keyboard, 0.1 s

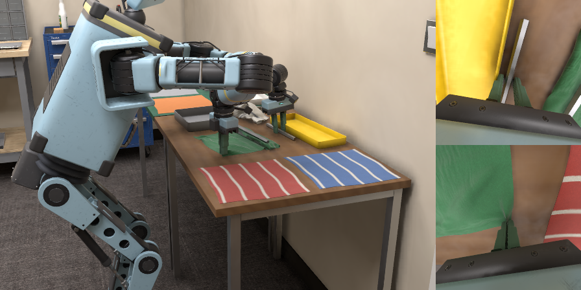R 11 582 1572, -1 100 0, 49 0 -87, 2. L 223 586 1805, 10 99 4, -90 10 -42, 22. Base. Camera 1381, 0 34 94, 100 1 0

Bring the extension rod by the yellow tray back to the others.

R> x2 L> x22
